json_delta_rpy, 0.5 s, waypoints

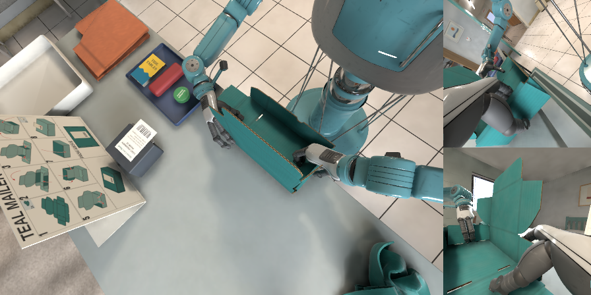R 487 -133 829, -15 76 -63, 76 49 42, 92, tips 28 -6 123, 21 96 126, 4 106 125. L 423 98 826, 19 -2 -98, -1 100 -2, 32, tips 15 -24 124, 21 -71 125, 4 -70 125. Base. Camera 621 91 1463, -10 -32 -94, -71 69 -15

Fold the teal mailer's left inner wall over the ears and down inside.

{"right": {"position": {"x": -0.7, "y": 1.0, "z": -8.1}, "rotation": {"roll": 0.0, "pitch": -1.7, "yaw": -0.1}, "grip": 0.94, "thumb": {"thumb_x": -22.8, "thumb_y": -0.3, "thumb_z": -0.9}, "index": {"index_x": -0.1, "index_y": -3.4, "index_z": 0.8}, "middle": {"middle_x": 0.0, "middle_y": 0.2, "middle_z": 0.0}}, "left": {"position": {"x": 1.8, "y": 8.2, "z": -3.2}, "rotation": {"roll": 0.4, "pitch": 0.2, "yaw": 0.1}, "grip": 0.16, "thumb": {"thumb_x": 0.0, "thumb_y": -4.7, "thumb_z": -1.1}, "index": {"index_x": -0.1, "index_y": 4.7, "index_z": -0.7}, "middle": {"middle_x": 0.1, "middle_y": 3.7, "middle_z": -0.7}}, "base": {"forward": 0.1, "left": 0.5, "turn_left": 0.0}}
